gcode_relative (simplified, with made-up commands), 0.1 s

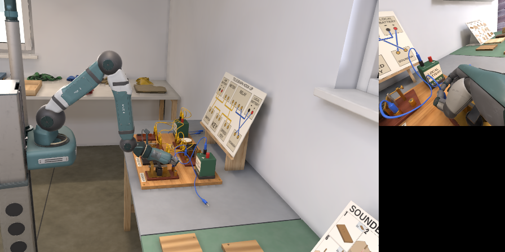R 577 -125 79, 78 34 -53, 41 -91 1, 0, tips 20 38 105, 19 53 108, 7 44 70. Base. Camera 38 -1443 755, 39 86 -33, 92 -39 7

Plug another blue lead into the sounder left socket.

G91 G1 X0.0 Y0.0 Z0.0 A0.0 B0.0 C0.0 S0.1
